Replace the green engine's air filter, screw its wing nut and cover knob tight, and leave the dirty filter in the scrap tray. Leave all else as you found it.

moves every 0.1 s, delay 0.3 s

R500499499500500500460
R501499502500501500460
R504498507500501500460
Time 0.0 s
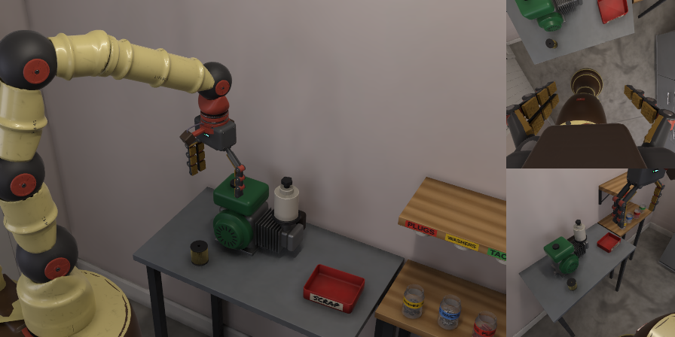C535 R476752589500600500570500429132e395644536

R511500517500509500500
R519504529500522500500
R524507538500536500460
R526508543501546500460
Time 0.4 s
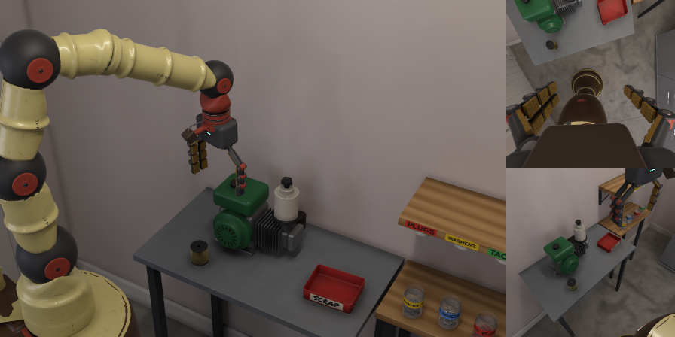C535 R477752591500600500569499428131e397644537

R527508543501551499460
R526509542501553499460
R526510542501554499460
R526510543501554499463
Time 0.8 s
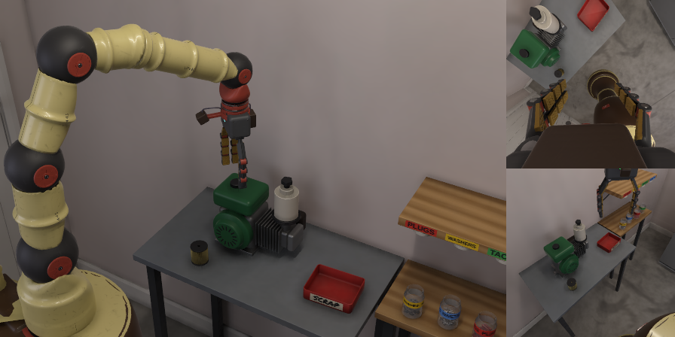C535 R487755607500600499527499404100e410647548

R526511543501553499500
R527513543501553499500
R526515542501554499500
R526517541501554499500
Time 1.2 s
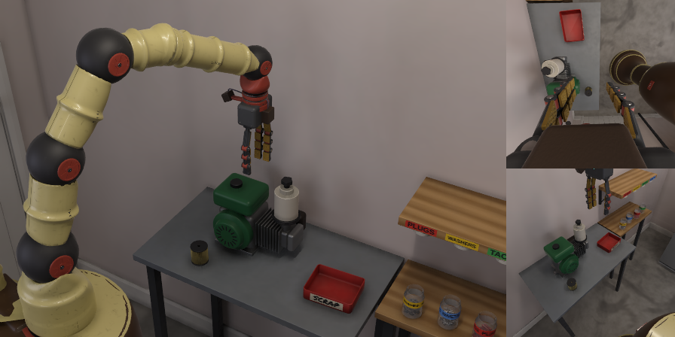C535 R501761628499600498441498419063e424654563

R525519540501554499500
R524522539501553499500
R522526534501548499500
R519530528501541499500
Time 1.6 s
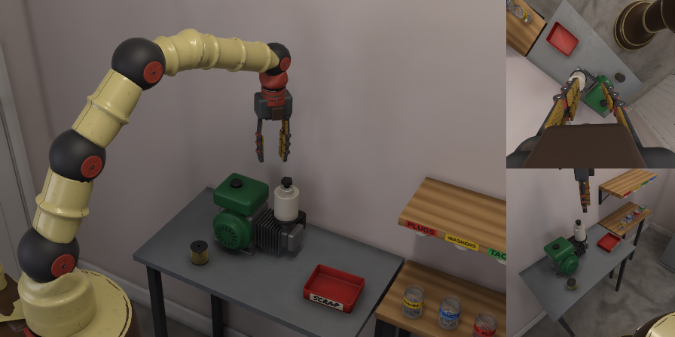C535 R512768647499600498401499486048e437666577

R513527518501528498500
R506520508501513498500
R501510501502504499500
hold
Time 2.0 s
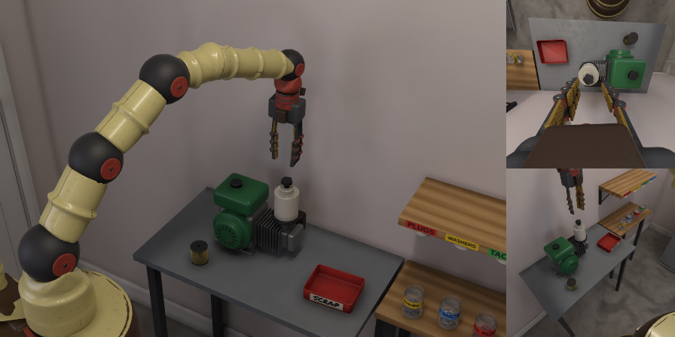C535 R522781661498600499414499550048e448682590

hold
hold
hold
R500499499
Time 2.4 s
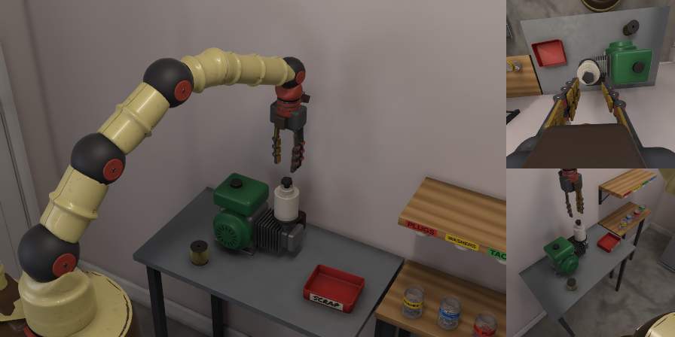C535 R522785663499600500417499556048e450685592

hold
R499497497
hold
hold
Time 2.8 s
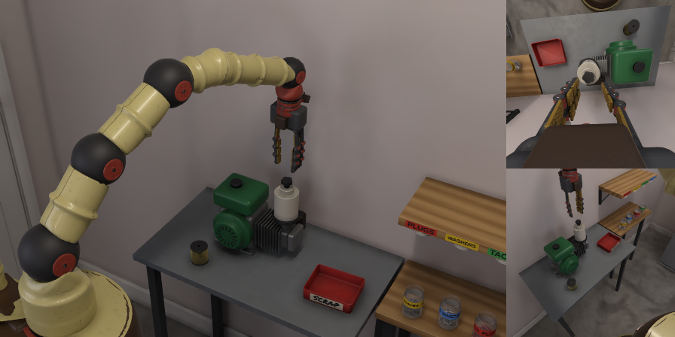C535 R522785663499600500417499556048e450685592

hold
R500499498
R500502495500498500500
R500507492500495500500
R500517493500495500500
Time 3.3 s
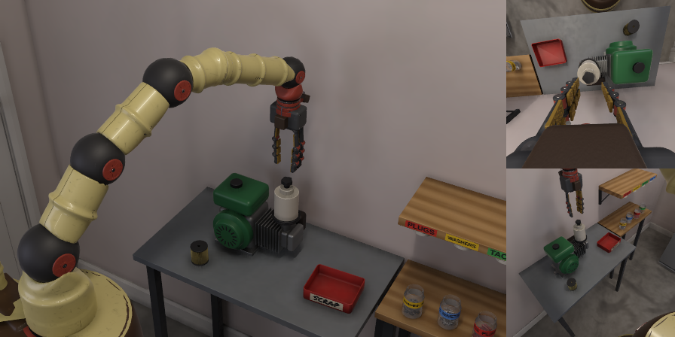C535 R522785663500600500417499556048e450685592

R500525495500497500500
R500526497
R500520498
R500512498
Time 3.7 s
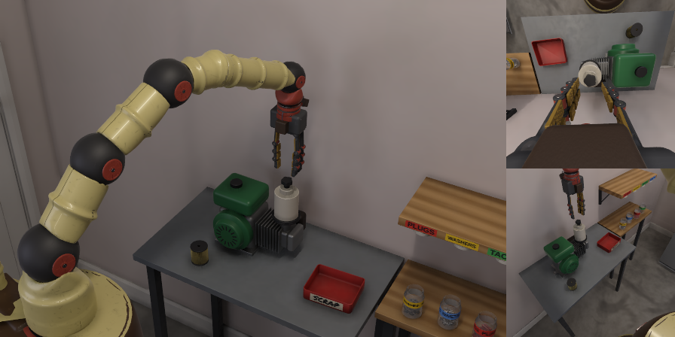C535 R522789661500600500414500552048e450685592

R499507497
hold
hold
R500498499
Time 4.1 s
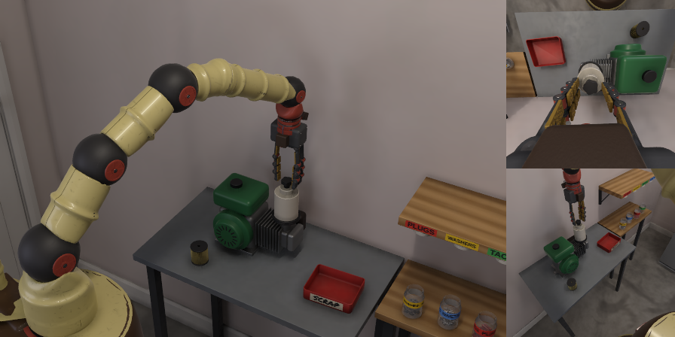C535 R523799661499600500414500551048e452689593

hold
R500499499500500500471
hold
hold
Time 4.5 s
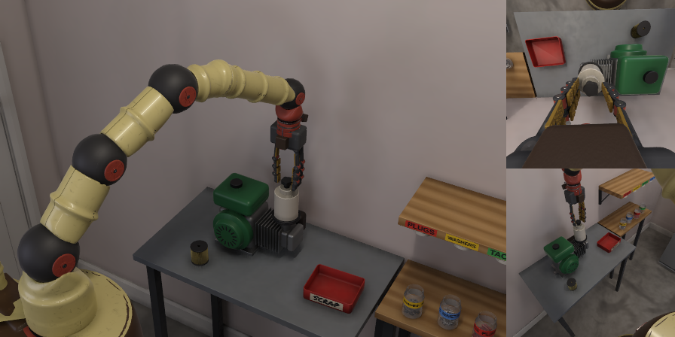C535 R523800660499600500414500551048e452689593

hold
hold
hold
hold
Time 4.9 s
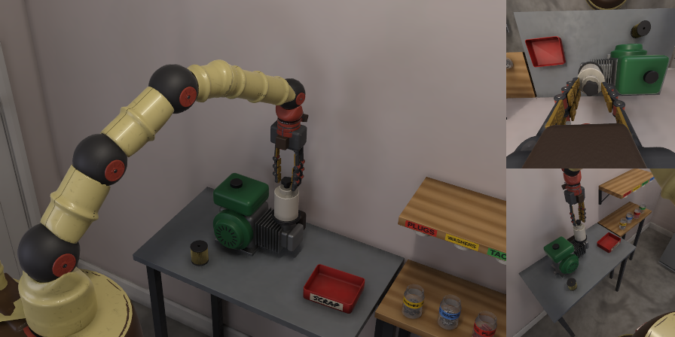C535 R523800661499600500414500551046e452689593

hold
hold
hold
R500498498500497500500
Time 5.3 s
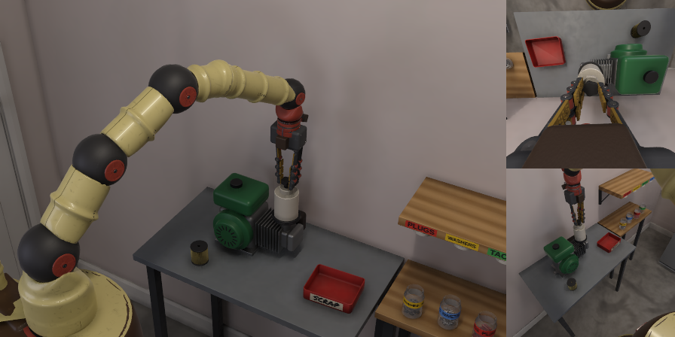C535 R523800660499600500414500551030e452689593

R500498498500483499500
R500498498500466499500
R500498498501453500500
R499498498501446500500
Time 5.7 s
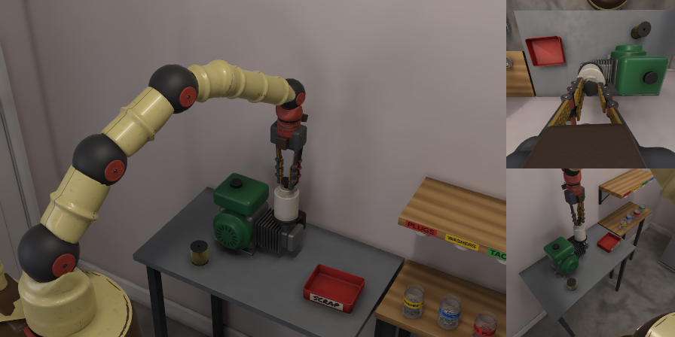C535 R523800660499600500412500547029e452690593

R499498499501443500500
R499498499501442500500
R499498498501442500500
R499498498501442500500
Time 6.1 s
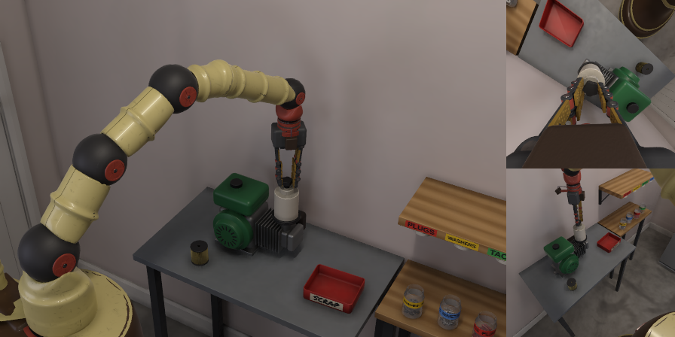C535 R523800661500600499401500488029e452690593

R498498498501442500500
R498498498501442501500
R498498498501442501500
R498498497501442501500
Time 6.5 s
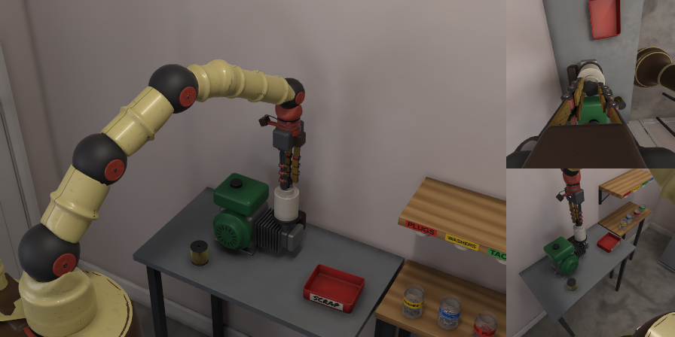C535 R523800661500600499454499411029e452690593

R498498497501441501500
R498498497501441501500
R498498497500442501500
R498498496500442501500
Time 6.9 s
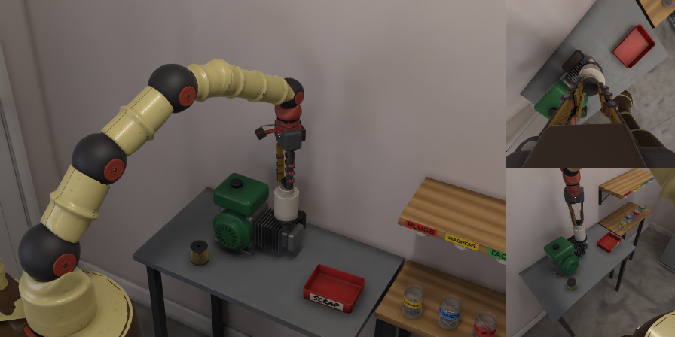C535 R523800661501600499539499408029e451689593

R499498496500442501500
R499498496500442501500
R499498496499442501500
R499498496499442501500
